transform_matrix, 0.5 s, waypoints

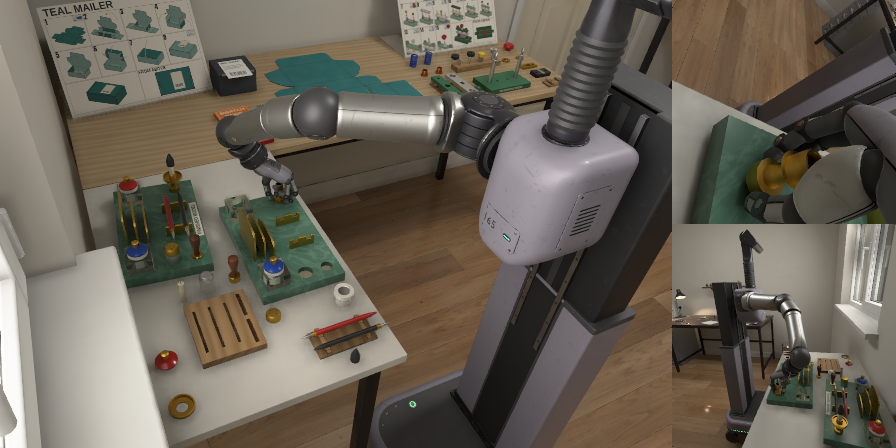R 326 -480 39, 0 0 -100, -88 48 0, 23, tips 13 21 105, 20 56 106, 5 56 105, -8 34 55. Base. Camera 686 493 854, -35 -67 -65, -90 42 6
matrix: -0.479 -0.878 0.000 0.326 -0.878 0.479 0.000 -0.480 0.000 0.000 -1.000 0.039; gripper: 0.023; thumb: 0.013 0.021 0.105; index: 0.020 0.056 0.106; middle: 0.005 0.056 0.105; ring: -0.008 0.034 0.055
base: 0.000 0.000 0.000

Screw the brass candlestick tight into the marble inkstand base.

matrix: -0.466 -0.885 -0.001 0.326 -0.885 0.466 0.000 -0.481 0.000 0.001 -1.000 0.039; gripper: 0.003; thumb: 0.015 0.045 0.097; index: 0.018 0.042 0.102; middle: 0.004 0.044 0.101; ring: -0.008 0.034 0.052
